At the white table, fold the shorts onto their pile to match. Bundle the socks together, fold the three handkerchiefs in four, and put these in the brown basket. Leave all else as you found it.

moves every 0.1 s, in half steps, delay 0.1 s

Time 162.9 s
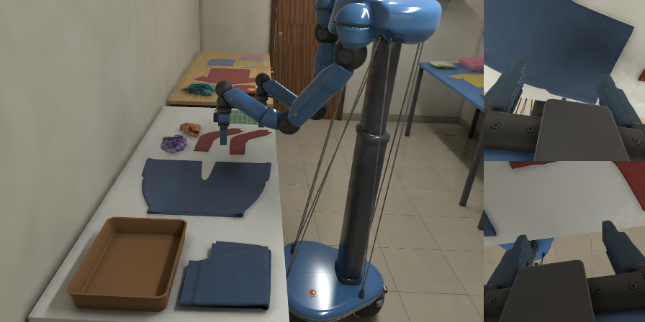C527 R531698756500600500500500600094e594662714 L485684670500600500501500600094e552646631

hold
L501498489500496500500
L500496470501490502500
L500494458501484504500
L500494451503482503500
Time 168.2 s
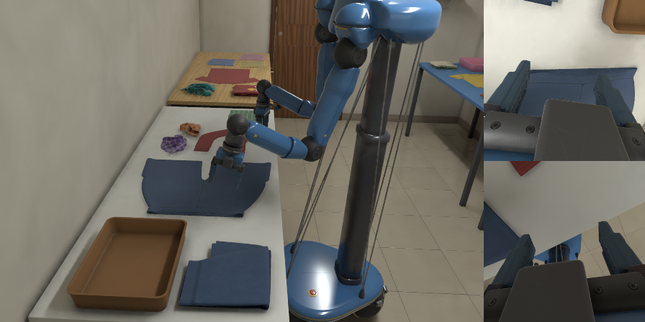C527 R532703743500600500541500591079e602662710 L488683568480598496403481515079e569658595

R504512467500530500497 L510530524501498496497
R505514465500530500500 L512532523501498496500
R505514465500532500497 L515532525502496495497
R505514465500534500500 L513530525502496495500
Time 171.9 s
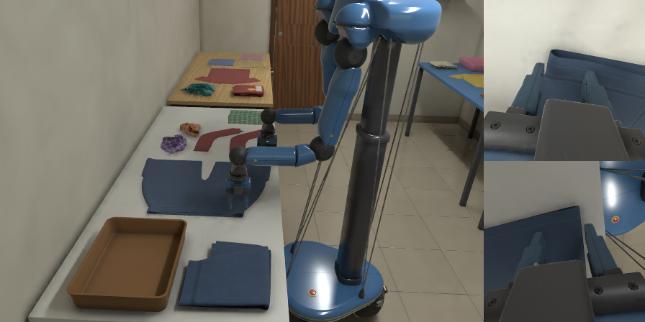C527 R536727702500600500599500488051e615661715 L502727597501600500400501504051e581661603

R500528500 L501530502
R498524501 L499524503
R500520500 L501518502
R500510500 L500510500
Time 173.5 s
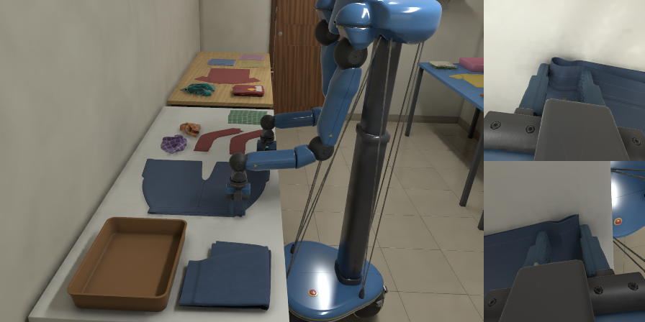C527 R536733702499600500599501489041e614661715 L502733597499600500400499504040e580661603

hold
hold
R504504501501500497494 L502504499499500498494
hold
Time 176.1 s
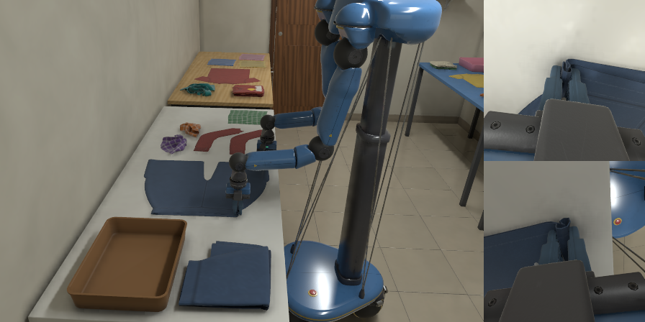C527 R536733702500600500599500489013e614661715 L502733597500600500400500504012e580661603

hold
hold
hold
R502504499499500498490 L502504499499500498495
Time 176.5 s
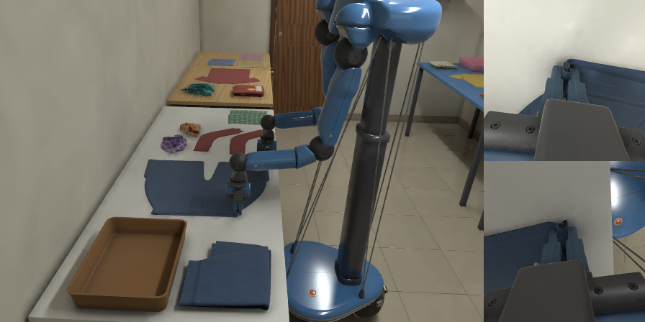C527 R536733702499600500599501489011e614661715 L502733597499600500400499504010e581661603

hold
hold
hold
hold
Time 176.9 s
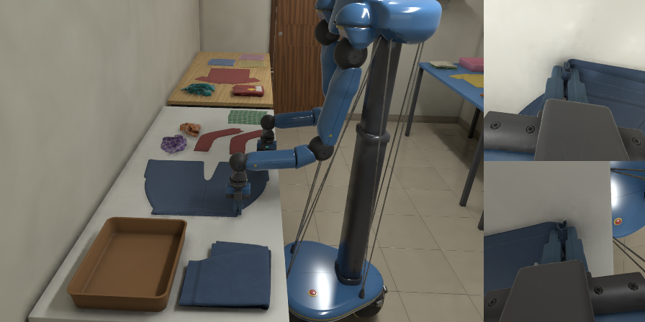C527 R536733702499600500599501489009e614661715 L502733597500600500400500504009e580661603

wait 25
R503502501 L502502499
R500490500501500502500 L504496499501500502500
R498474501500500506500 L504488499500500506500
R496464501501500508500 L504480499501500508500
R496460499501500508500 L504476501501500508500
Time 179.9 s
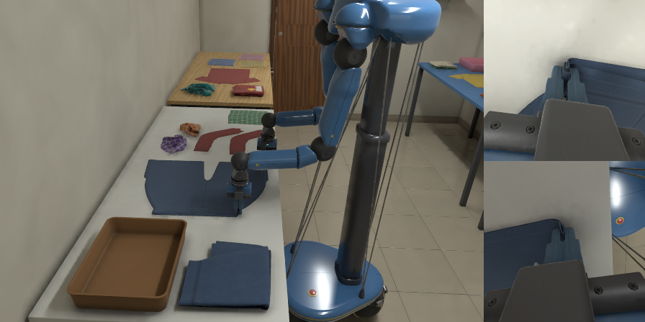C527 R535730702496600500599504489004e615661715 L502732597497600500400497504009e583661603

R496456499501500508500 L504474501499500509500
R494452500501498508500 L502472499499500511500
R492450501499498511500 L502472499499500511500
R492448501500498513500 L504470499499500511500
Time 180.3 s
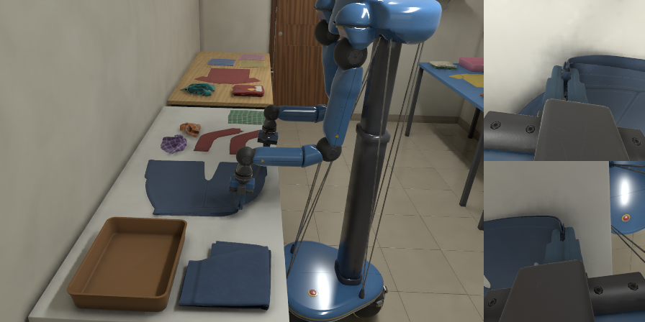C527 R534719702489599500599511490004e618660716 L503726597489599500401489504009e588662604

R494444500500500513500 L504468501500500513500
R494442500500500513500 L504468501500500513500
R494444500500498513500 L504468499500500513500
R492446501502498512500 L504468499500500513500
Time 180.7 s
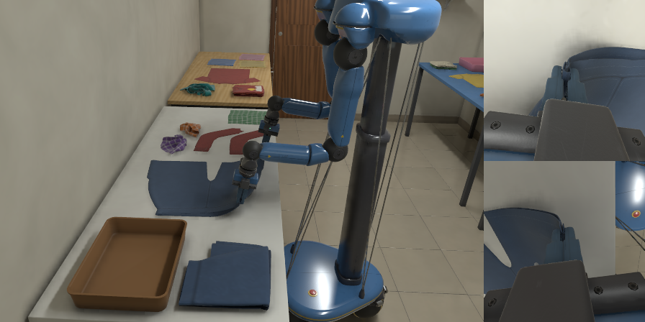C527 R532707702480598500597520491004e622659717 L504719597480598500402480504009e594662604

R492448501501500510500 L504470501499500511500
R492452501499500511500 L503472501499500511500
R494456500499498511500 L504476499501500510500
R494458500501498508500 L504476499501500508500
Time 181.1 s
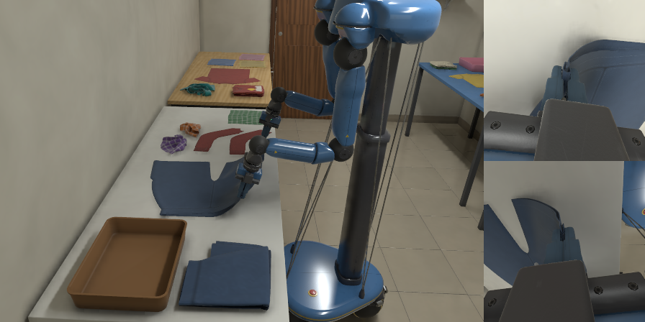C527 R530696702471596500595528491004e623658718 L504712597472596500404472504009e600662605

R496460499501500508500 L503478501499500509500
R496466499501500508500 L502480499501500508500
R498480501 L502488499
hold
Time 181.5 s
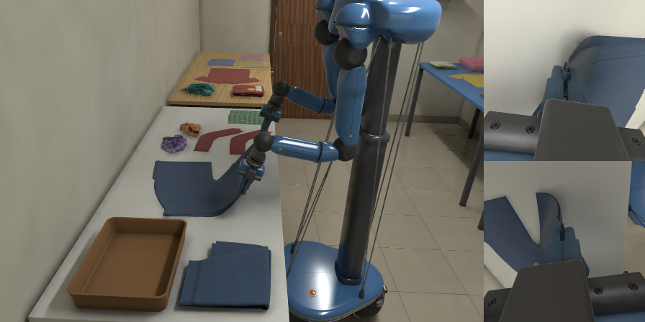C527 R529688702466594500594534492004e623658718 L505708597466594501406466504009e604662605

L500500500
hold
L500500500498500501500
hold
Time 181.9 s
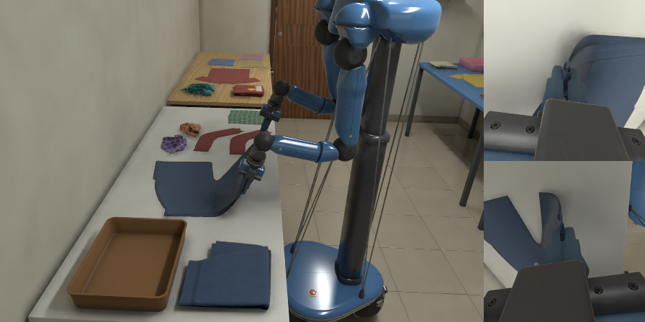C527 R529688702466594500594534492004e623658718 L505708597466594501406466504009e604662605

R500498500
B499500500
B490500500
B476500500
B461500500
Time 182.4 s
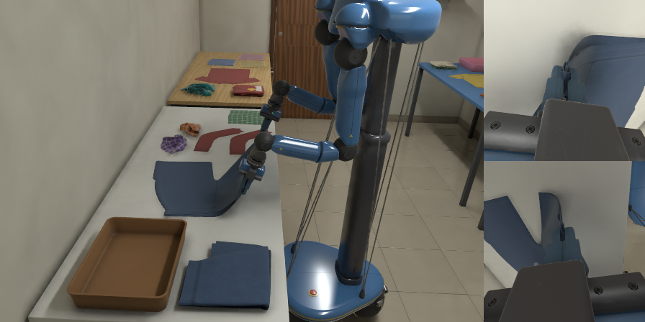C527 R530688702466594500594534492004e624658718 L506708597466594500406466504009e605662605

B450500500
B445500501
B447500501
B455500500
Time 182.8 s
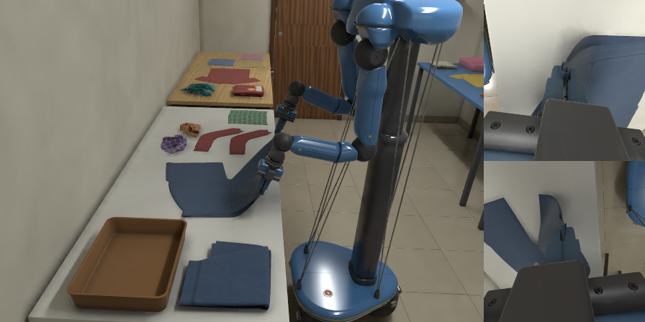C527 R551688702466594500594534492004e645658718 L527708597466594500406466504009e626662605

B467500500
B482500500
hold
hold
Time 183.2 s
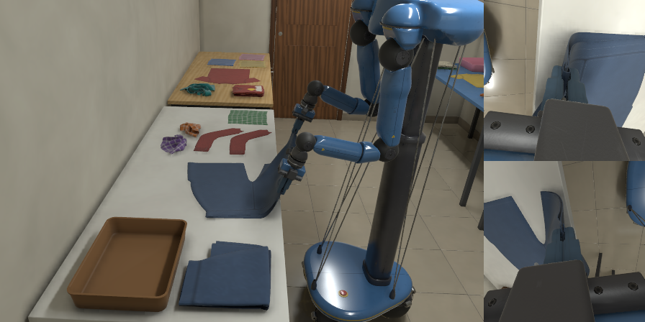C527 R568687702465594500594534492004e661658718 L544707597465594500406465504009e642662605

hold
hold
hold
hold
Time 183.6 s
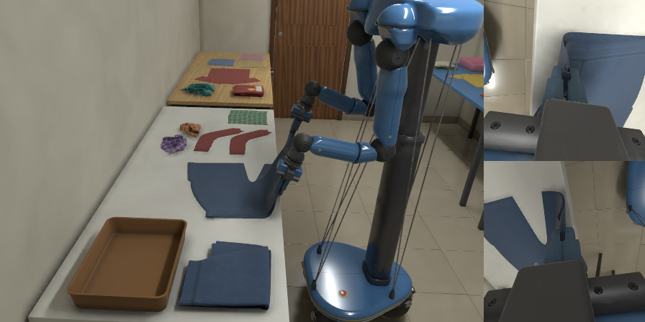C527 R565688702466594500594533492004e660658718 L541708597466594500406466504009e641662605

hold
hold
hold
hold
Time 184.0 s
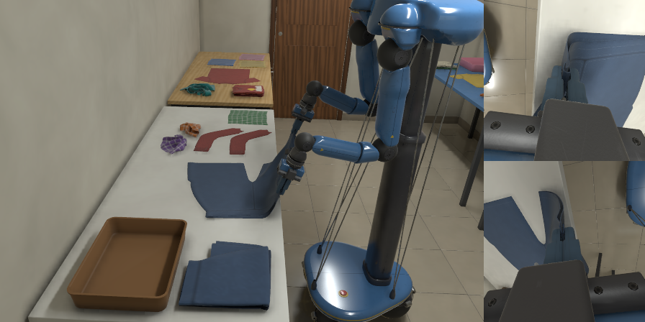C527 R567688702466594500594534492004e660658718 L543708597466594500406466504009e641662605

hold
hold
hold
hold
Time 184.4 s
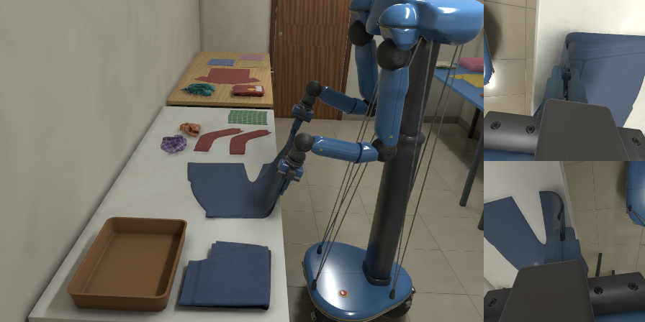C527 R566688702466594500594534492004e660658718 L542708597466594500406466504009e641662605

hold
R489486499501498502500 L502500499499500498500
R480472498 L504500499501500496500
R474464498501498504500 L504502499501498496500
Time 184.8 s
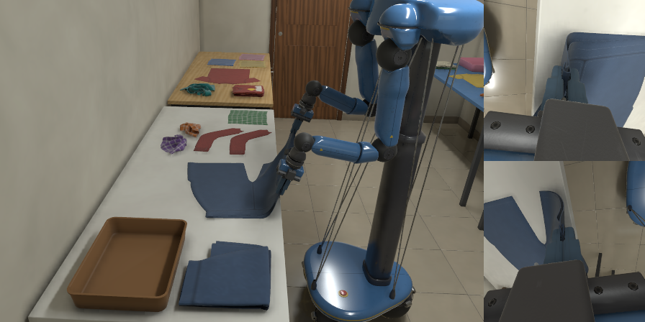C527 R566687702466594500594534493004e659659718 L542708597466594500406467504009e641662605

R470460498501496504500 L504502499500498494500
R467458496501496504500 L506502500500498494500
R469458496501496504500 L506502498502498493500
R472462499501496504500 L504502499
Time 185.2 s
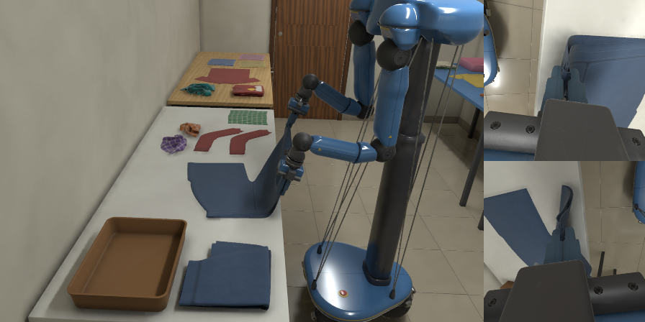C527 R559678701463593500593537495004e650661715 L543708597471596500404471503009e640662605

R477468500501498504500 L504500499501500496500
R487480500
hold
hold
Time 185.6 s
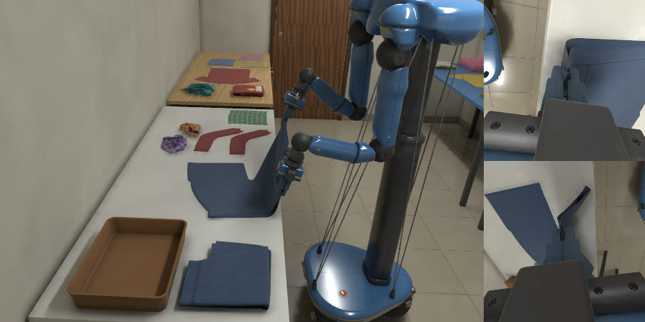C527 R554672701461592500592539497004e642662714 L544709596474597501403474503009e638662605

hold
hold
hold
hold
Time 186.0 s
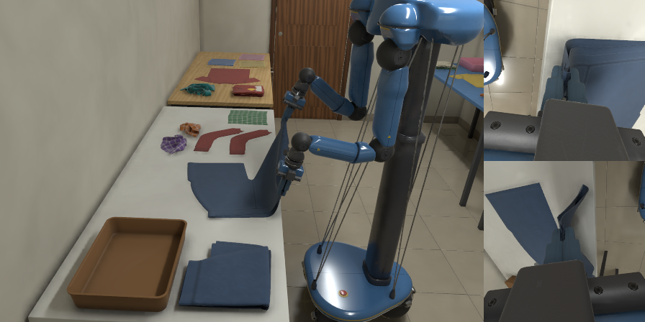C527 R554672701461592500592539497004e642662714 L544709596474597501403474503009e638662605

hold
hold
B503500500
B508500500
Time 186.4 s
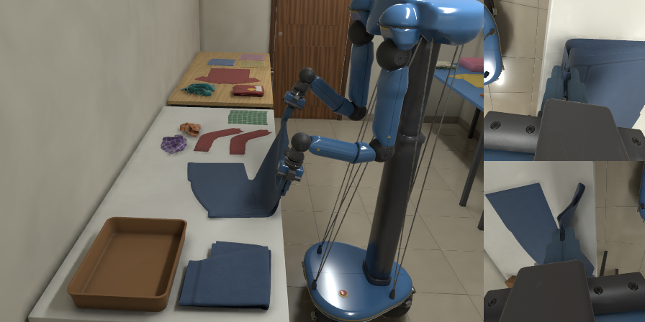C527 R554672701461592500592539497004e642662714 L544709596474597501403474502009e638662605

B515500500
B521500500
B527500500
B531500500
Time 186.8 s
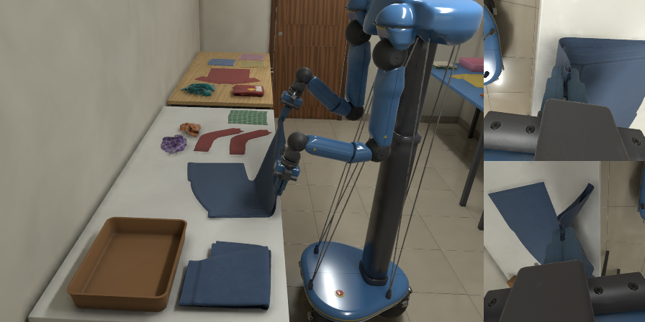C527 R549671701461592500592539497004e636662714 L539708596474596501404474502009e633662605

B534500500
B536500500
B538500501
B539500501
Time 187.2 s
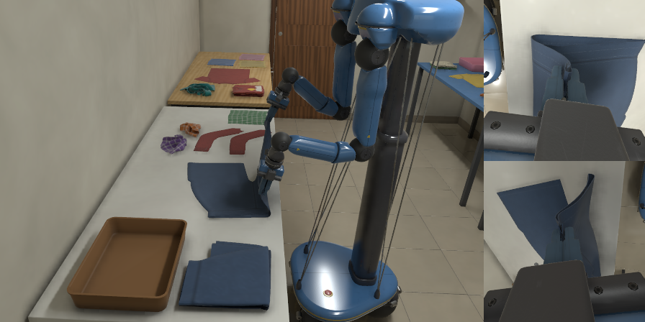C527 R533672701461592500592539497004e621662714 L523709597474597501403474502009e618662605

B538500500
B537500500
B534500500
B531500500
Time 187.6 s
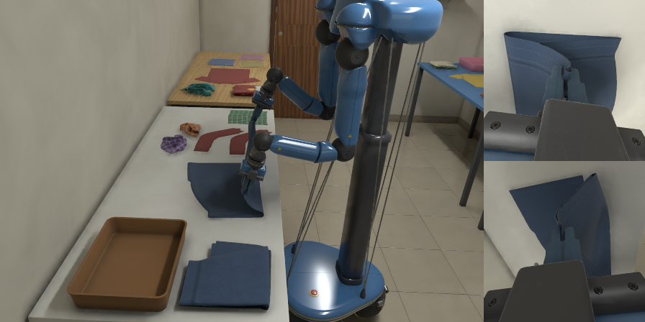C527 R516672701461592500592539497004e604662714 L506709596474597501403474502009e601662605

B527500500
B522500500
B517500500
B511500500
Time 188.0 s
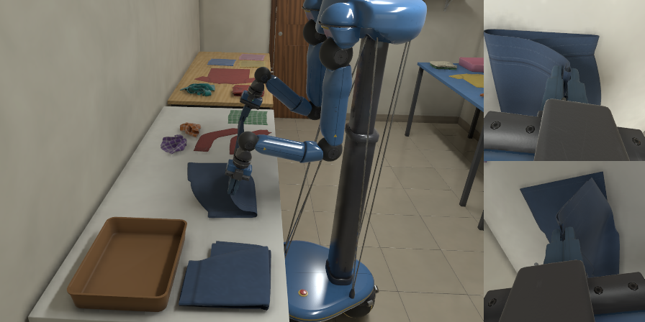C527 R504672701461592500592539498004e592662714 L494709597474597501403474502009e588662605

hold
hold
hold
hold
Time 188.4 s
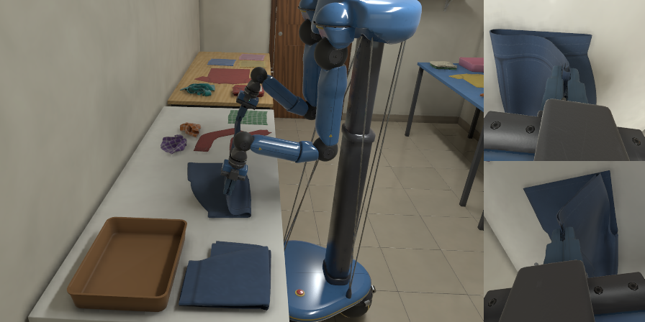C527 R501672701462592500592538498004e589662714 L491709597474597501403474502009e585662605

hold
hold
hold
hold
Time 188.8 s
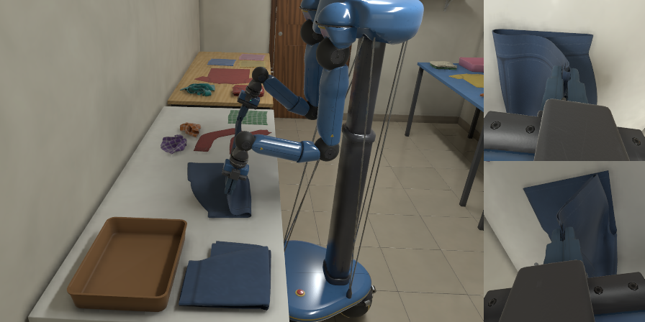C527 R501672701461592500592539498004e589662714 L492709597474597501403474502009e586662605

hold
hold
hold
hold
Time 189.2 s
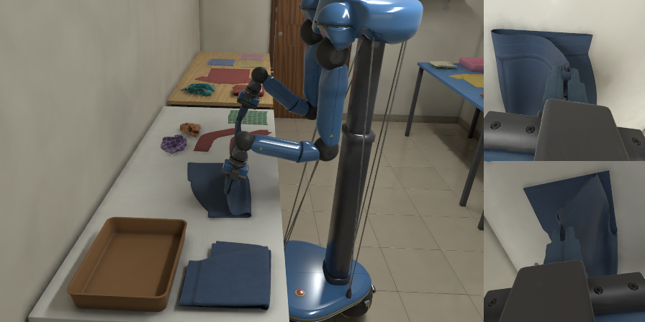C527 R501672701461592500592539498004e589662714 L491709597474597501403474502009e586662605

hold
hold
R485506501499500498500 L498502501499500498500
R468514500501500496500 L496504501499500496500
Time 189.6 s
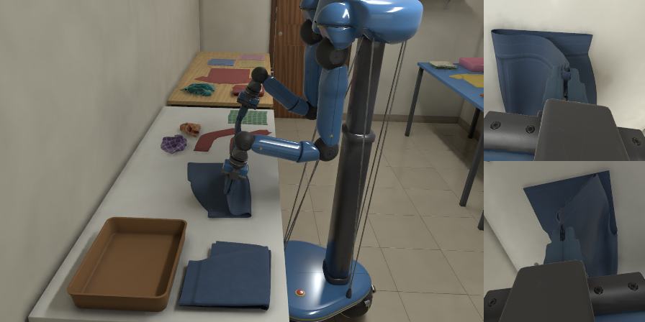C527 R501672701461592500592539498004e589662714 L491709597474597501403474502009e586662605

R458518502501500496500 L494506500501500496500
R456518500500498494500 L493506498501500496500
R454520501500498494500 L494506500501500496500
R452522502500498494500 L494506500501500496500
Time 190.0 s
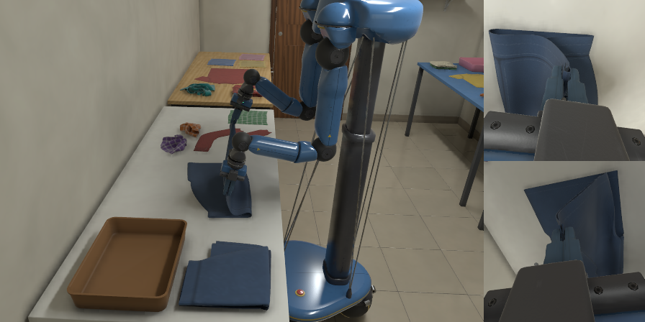C527 R493676701465594500594535498004e580662712 L490710597477597501403477502009e583662605

R449524500500500494500 L494506500500500494500
R448526501502500493500 L494506500500498494500
R448532501502498493500 L492508501500498494500
R448538501500498494500 L492508501500500494500
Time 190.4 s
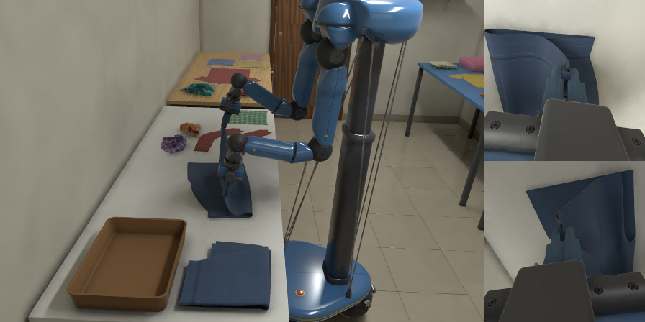C527 R482681701471596501596529499004e569662711 L489711597481598501402481502009e579662604

R449542500498500494500 L492508501500500494500
R453544499501500496500 L492508501500500494500
R458546500501500496500 L492506501498500494500
R460546499501500496500 L494508500498500494500
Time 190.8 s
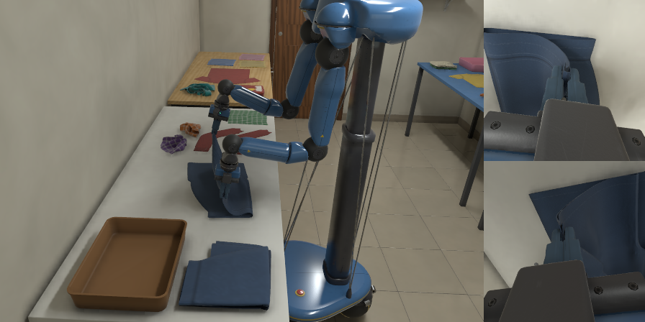C527 R470691702476597501597524499004e560660710 L487714597486599501401486501009e574662604

R462542500499500496500 L494508500500500494500
R464540500499500496500 L494506500500500494500
R466538501501500496500 L494506500501498496500
R468534500501500496500 L494506500501498496500
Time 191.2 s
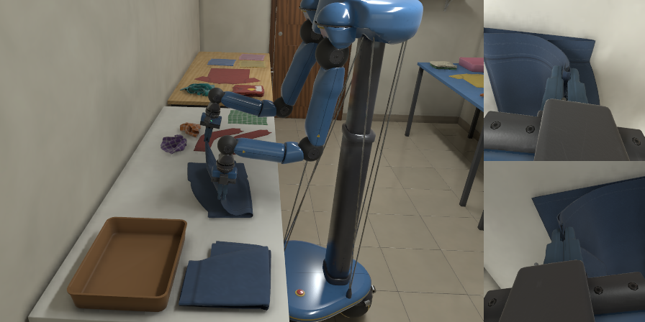C527 R462701701480598500598520499004e552658709 L485715597491600500400491502009e570662604

R470532500 L496504499501500496500
R475528500499500498500 L496504499501500496500
R487516500
hold
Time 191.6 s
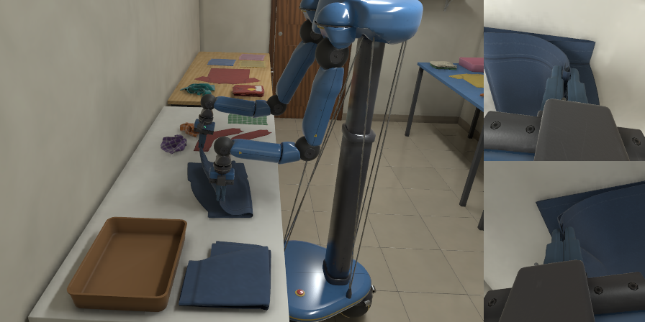C527 R455709701482598500598518499004e545655709 L484717597495600500400495501009e567661603

hold
hold
hold
R500500500
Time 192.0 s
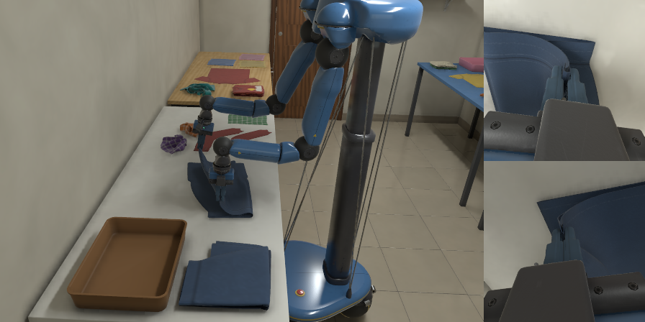C527 R455709701482598500598518499004e544655709 L484717597495600500400495501009e567661603

L502498499
hold
hold
hold
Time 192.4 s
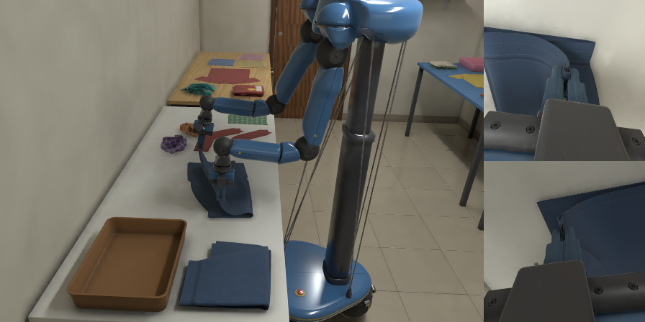C527 R454709701482598500598518499004e544655709 L484717597495600500400495501009e567661603

hold
L500500500
R498504501501500497500 L498504501499500498500
R494514500 L496510499499500496500
R487522500499500498500 L494514500500500494500
R483526500499500498500 L494518500501500491500
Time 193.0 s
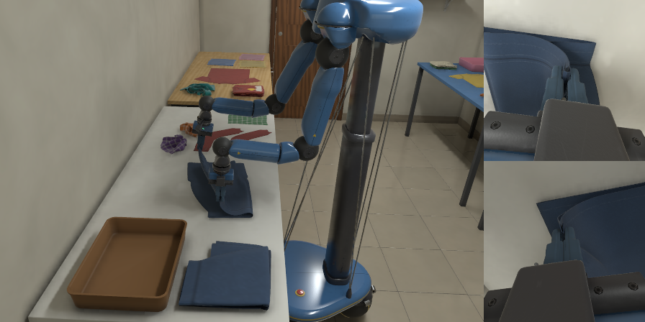C527 R454711701483599501599517499004e543654709 L484718597496600500400496501009e566661603

R481528500499500496500 L494522500501500489500
R479532501501500496500 L492524501500500487500
R479534501 L492524501500500487500
R479534501499500498500 L491524499501500489500
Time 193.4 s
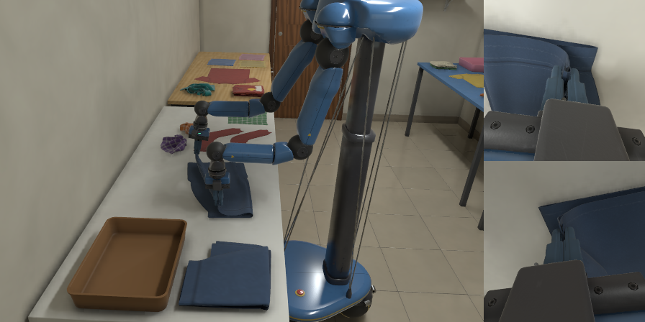C527 R450717701486599500599514499004e537651708 L482723597505600500400505500009e559660603

R481532500499500496500 L491522499499500490500
R481528500 L492520501499500490500
R484526501501500497500 L494518500499502492500
R485524501 L494516500500502494500
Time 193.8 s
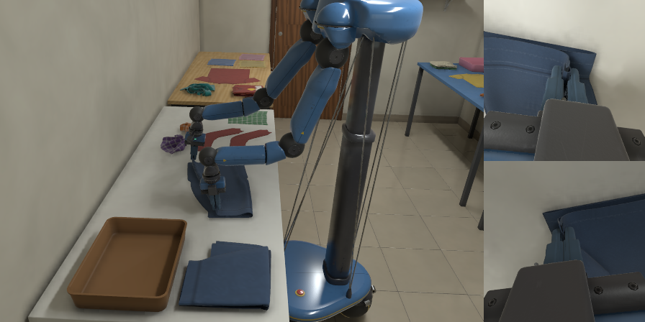C527 R445725701488599500599512499004e529646708 L480728597513599500401513500009e551657602

R489516499 L496512501500500494500
R494506502500500500500
hold
L502498499
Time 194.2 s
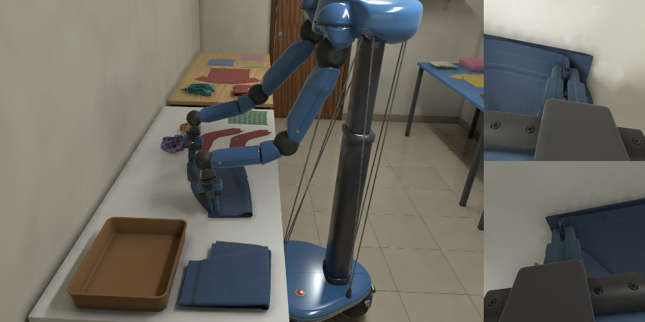C527 R443729701490599500599510499004e523642708 L479731597518598500402518501009e547656602

hold
hold
R500500500
hold
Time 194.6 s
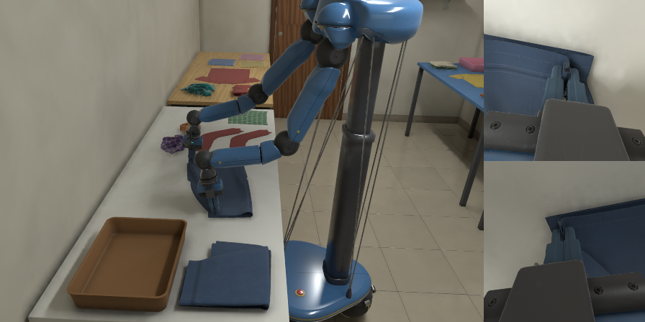C527 R443729702490599500599510499004e523642708 L479730597518598500402518501009e547656602

hold
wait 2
L498500501500500500510
L496500499500500500516
L496500499
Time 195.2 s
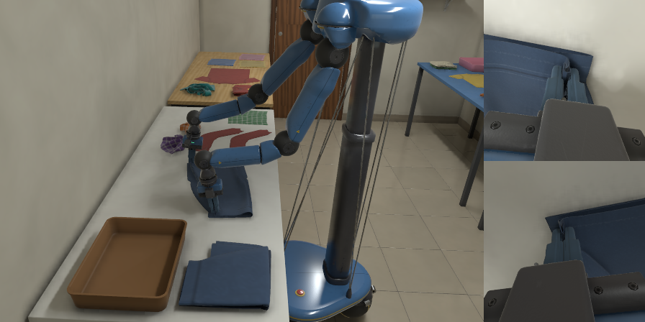C527 R443729702490599500599510499004e523642708 L479730597518598500402518501012e547656602

L496500499500500500519
hold
L496500501500500500512
L496500501
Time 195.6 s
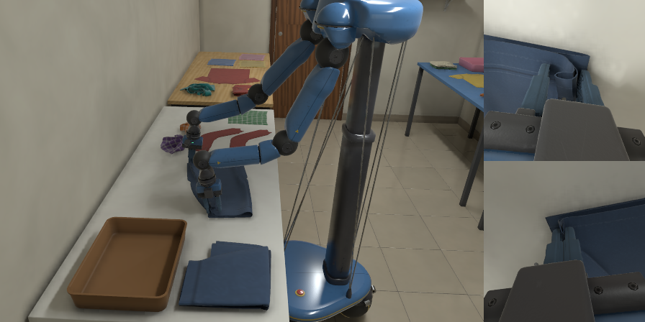C527 R443729702490599500599510499004e523642708 L478731597518598500402518501044e546655602

L496496499
L494488500501500502500
L492480501500500506503
L492474501500500506500
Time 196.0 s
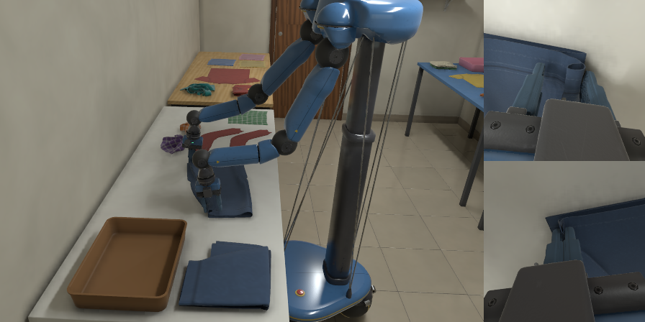C527 R443729702490599500599510499004e523642708 L477729597516599500401516501053e545655602

L489468499500500506500
L489466499501500508500
L490468501501500508500
L490470501500500506500
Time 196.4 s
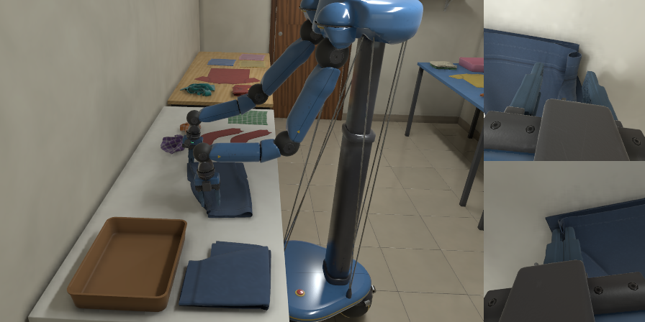C527 R443729702490599500599510499004e523642708 L475722597511599500401511501053e547656602

L492476501500500506503
L496488499
hold
hold
